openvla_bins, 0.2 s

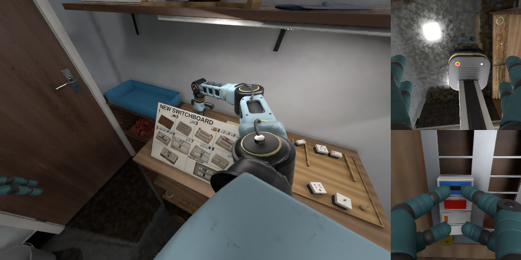R 28 -80 841, 3 67 74, -44 67 -59, 11, tips 19 -14 130, 19 14 131, -19 14 109, -19 -13 109. L -466 190 306, 0 70 72, 58 -58 57, 112, tips 19 66 131, 19 -66 131, -19 -66 131, -19 66 131. Base. Head -54 46. Camera 623, 0 -70 -72

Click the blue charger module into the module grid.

128 121 122 128 128 128 33 128 127 128 128 130 128 128 128 128 128 128 128 129 127 129 128 128 128 255 128 128 128 128 128 128 128 128 128 128 128 128 128 128 128 128 128
